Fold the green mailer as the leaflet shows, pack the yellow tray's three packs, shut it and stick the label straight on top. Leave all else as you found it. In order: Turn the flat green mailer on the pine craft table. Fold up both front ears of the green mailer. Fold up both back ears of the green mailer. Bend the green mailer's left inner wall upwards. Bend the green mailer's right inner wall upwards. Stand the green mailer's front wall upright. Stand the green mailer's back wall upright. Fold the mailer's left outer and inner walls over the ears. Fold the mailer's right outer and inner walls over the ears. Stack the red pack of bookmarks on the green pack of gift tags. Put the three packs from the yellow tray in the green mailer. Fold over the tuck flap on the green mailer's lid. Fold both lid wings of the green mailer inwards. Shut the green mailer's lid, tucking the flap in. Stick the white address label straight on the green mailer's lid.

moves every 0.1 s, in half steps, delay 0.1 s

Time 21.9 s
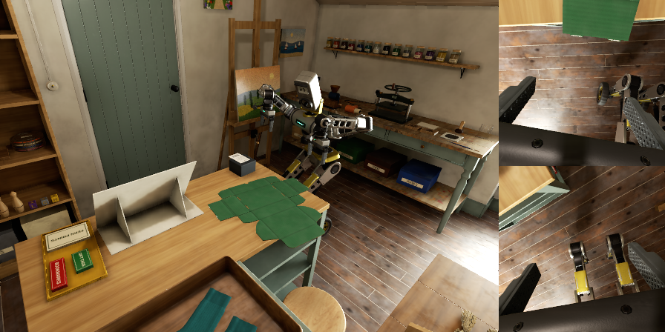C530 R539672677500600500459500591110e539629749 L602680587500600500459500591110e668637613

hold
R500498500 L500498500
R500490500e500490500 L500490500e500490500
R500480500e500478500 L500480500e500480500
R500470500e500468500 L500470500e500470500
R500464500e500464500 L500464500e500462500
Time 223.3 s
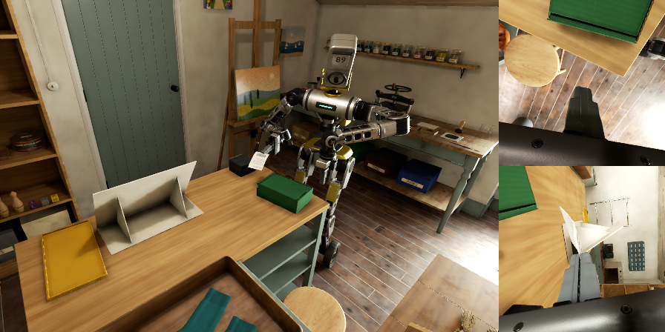C530 R533673580432520429490402481000e545679685 L593675518500600500562500579000e663604524

R592520430500534500500e586558349
R595520426499524498500e597536376
R592520422e588518399
R580516429e567504420
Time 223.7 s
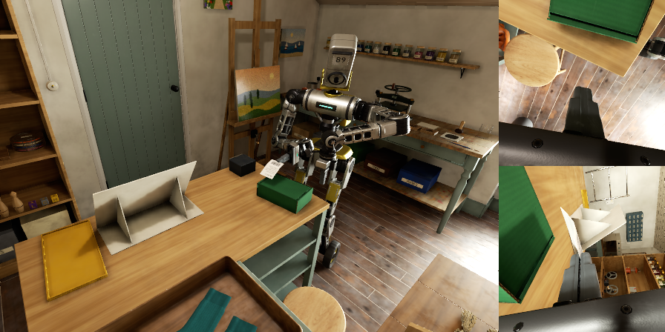C530 R553677564420520443487402484000e564688656 L593675518500600500562500579000e663604524

R544510458
R514504488
hold
hold
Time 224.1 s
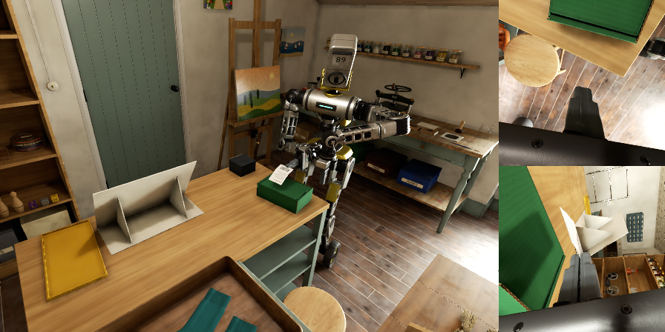C530 R559678559420520443487402484000e569688651 L593676518500600500562500579000e663605524

hold
L471510518
L440522533
L426526541
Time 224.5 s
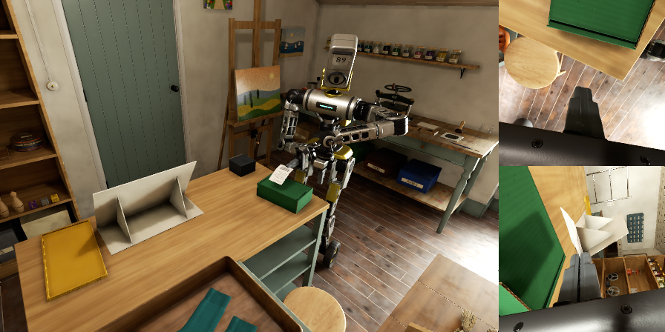C530 R559679559421520443487402484000e569688651 L589677521500600500562500579000e661605524

R500504500 L428526540e424512513
R504524499501498502500 L428526540501502502500e429512517
R508546502501496502500 L428524540e427516521
R508552504 L429526541
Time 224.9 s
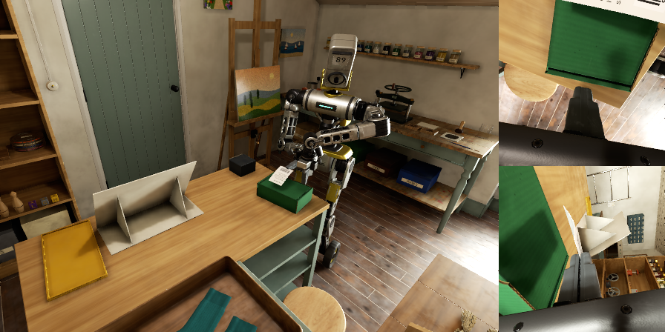C530 R559684559421520442488402483000e568688653 L572683530500600500562500578000e641609528

R507548507e491500511 L429526541
R506540508e489500505 L429526539
R505532507 L429524539
R503524505 L428524540500502500500
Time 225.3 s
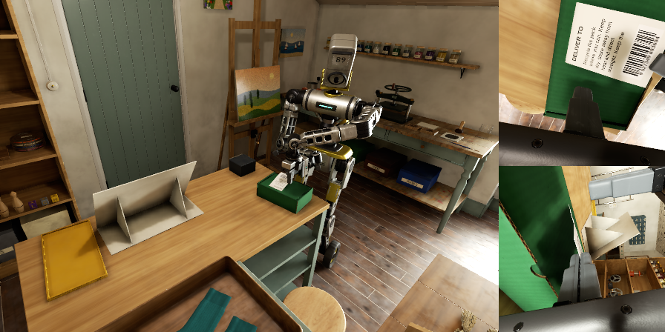C530 R561693561421520442488402483000e567688654 L556689539500600500562500578000e626615536

R502516503 L434526538
R501510502 L460532523
L487538506498500501500
L501536497
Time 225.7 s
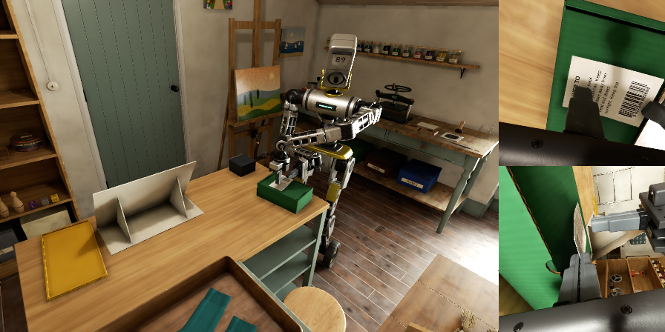C530 R561695561421520441488402483000e567689655 L547695544501600501563499578000e616620543

R500498500 L500528500e496508505
R500496500 L500514500
R500494500500500500512 L500508500
hold
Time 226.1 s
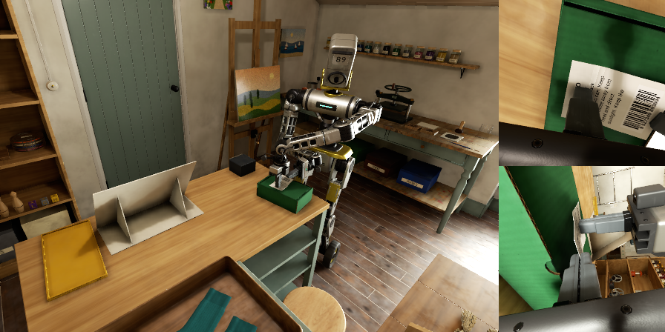C530 R561694561422520441487402483005e567688655 L547699544500600500563500578000e616622544

hold
hold
hold
hold
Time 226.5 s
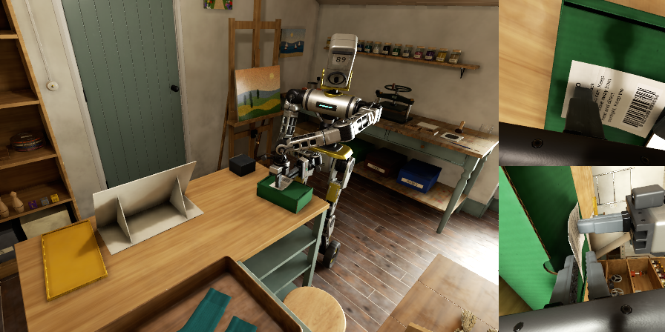C530 R561694561421520441488402483013e567688655 L547699544500600500563500578000e616622544

hold
R520494515e491500497
R538488534499500498506e481498494
R528484551e466494504
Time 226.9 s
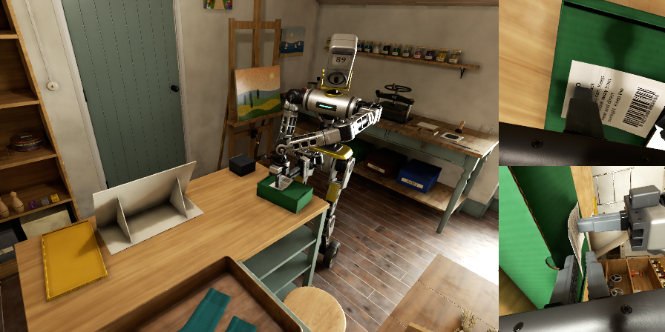C530 R565693565422520441487402484018e566688655 L547699544500600500563500578000e616622544

R506486562500500500511e461494522 L500504500
R477492566e456494545 L500488500
R456498567500500500510e451490560 L503472505
R445500564e442482561 L522476526
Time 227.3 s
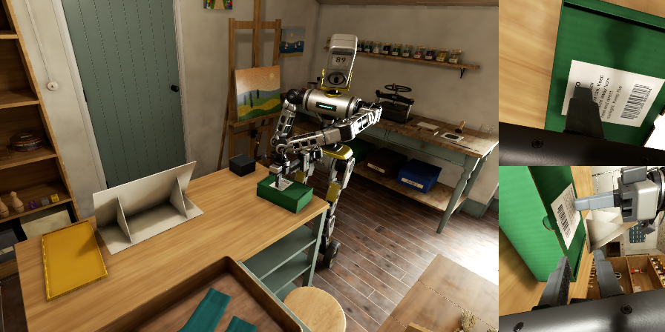C530 R563691577422520441487402484039e559687660 L547697544500600500563500578000e616621544

R444502563500502500511e439474556 L540498548
R446502563e437468553 L532522536
R449502559e442464550 L512532514
R466502535 L501524504
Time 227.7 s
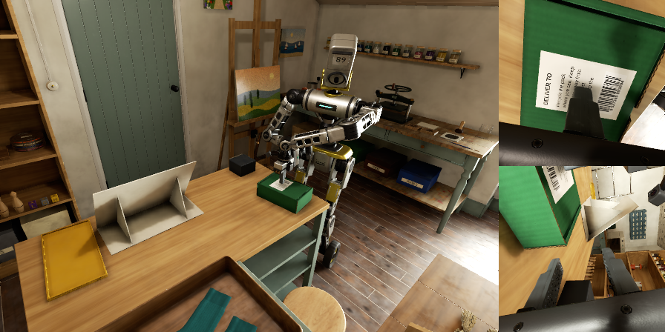C530 R552691591422520441487402484050e546682673 L553698551500600500563500578000e620618540

R488500511 L500506500
L500488500
L503474505
L521478527
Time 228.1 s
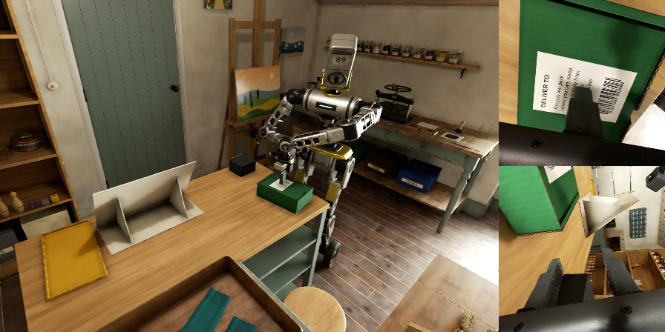C530 R549691593422520441487402484050e541679677 L553696552500600500563500578000e620618540

L537498547
L529520536
L512532514
L501524502
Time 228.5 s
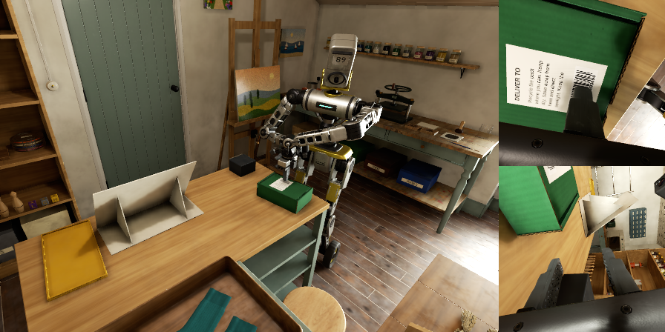C530 R549691593421520442487402484050e541679677 L559698559500600500563500578000e623617538

L499502498
L502468496e505476494
L509432492500500500515e517452489
L529420478
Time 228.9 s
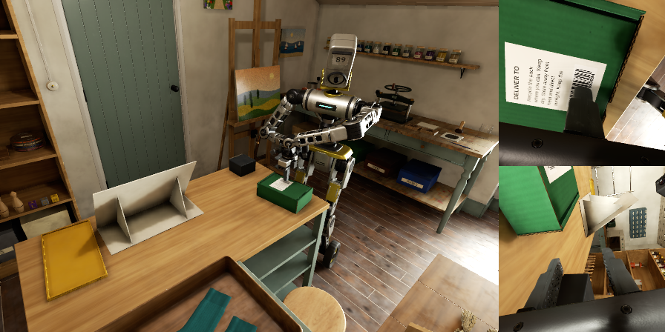C530 R549691593421520442487402484050e541679677 L559692558500600500563500578012e624613537

L550434463500500500517
L563448450
L569458448502500499515
L569460448e577470474
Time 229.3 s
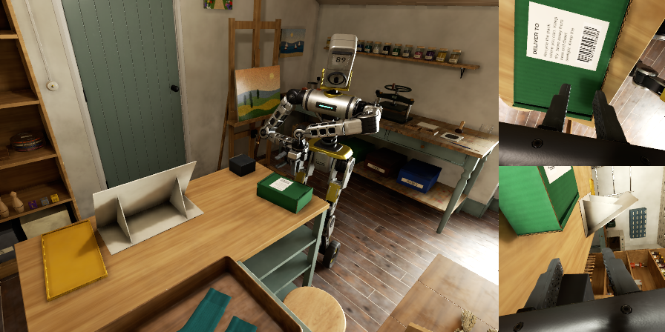C530 R549691593421520442487402484050e541679677 L570681550499600500563501578043e635607531

L568460446500500500516
L568460446
L565464450
L540476470
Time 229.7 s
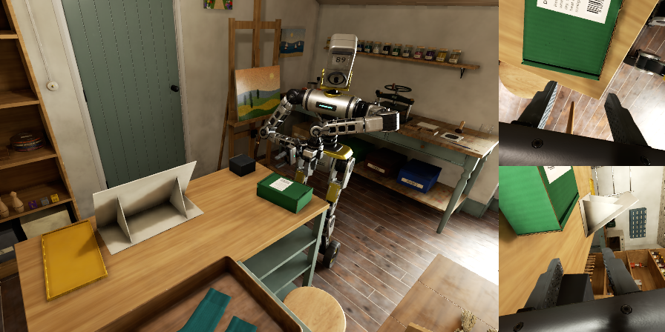C530 R549691593421520441487402484050e541679677 L587672537499600500563501578060e657601525

L513492491
L500500500
hold
hold
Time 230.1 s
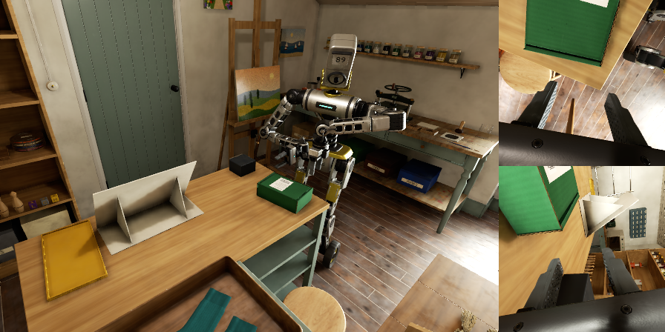C530 R549691593421520442487402484050e541679677 L588670536499600500563500578060e659601525

hold
hold
hold
hold
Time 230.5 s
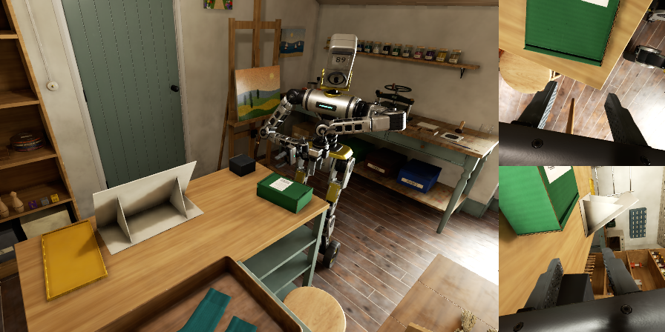C530 R549691593421520442487402484050e541679677 L588670536500600500563500578060e658601525

hold
hold
hold
hold
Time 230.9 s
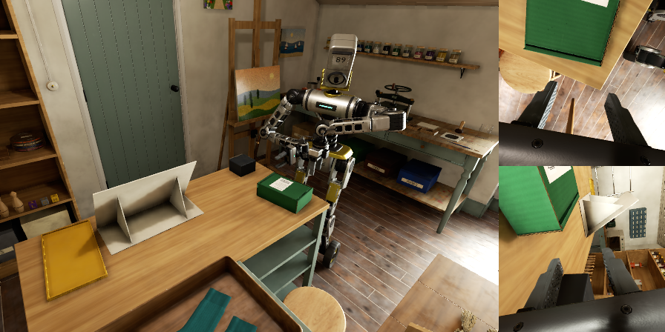C530 R549691593421520442487402484050e541679677 L588670536500600500563500578060e658601525

done
